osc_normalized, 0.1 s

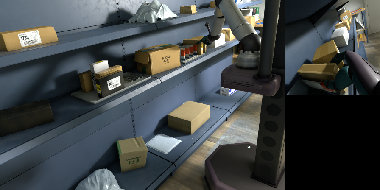R 632 -482 899, 88 0 -47, 0 -100 2, 50, tips 15 14 125, 23 79 126, 6 79 125, -10 41 65, -22 40 58. Base. Camera -343 1182 1258, 67 -64 -39, -72 -69 -10

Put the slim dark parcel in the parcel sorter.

[-0.052, 0.000, 0.026, 0.000, 0.000, 0.000, -0.03, 0.000, 0.000, 0.000, 0.000, 0.000, 0.000, 0.000, 0.000, 0.000, 0.000, 0.000, 0.000, -0.001, -0.006, 0.007, 0.000, 0.000, 0.000]
